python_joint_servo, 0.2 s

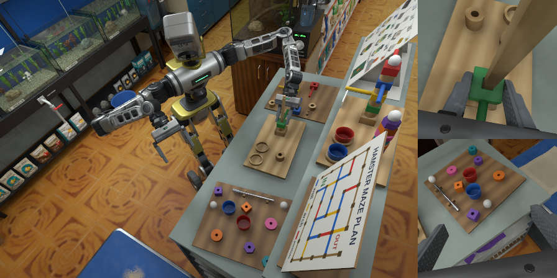R joints 99 85 -71 133 -107 77 49, 434 -320 246, 77 0 -64, 0 -100 0, 110. L joints 108 66 -115 107 -60 41 -37, 483 194 98, 33 -62 -71, -89 -46 0, 39. Torso joints 367. Base. Camera 1071 -462 1010, -60 27 -75, 55 82 -16
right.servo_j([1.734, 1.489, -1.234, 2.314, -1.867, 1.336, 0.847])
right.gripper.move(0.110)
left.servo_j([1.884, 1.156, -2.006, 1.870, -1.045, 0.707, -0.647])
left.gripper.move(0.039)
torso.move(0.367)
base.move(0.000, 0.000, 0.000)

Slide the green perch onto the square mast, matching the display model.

left.servo_j([1.883, 1.156, -2.007, 1.870, -1.047, 0.705, -0.647])
left.gripper.move(0.056)
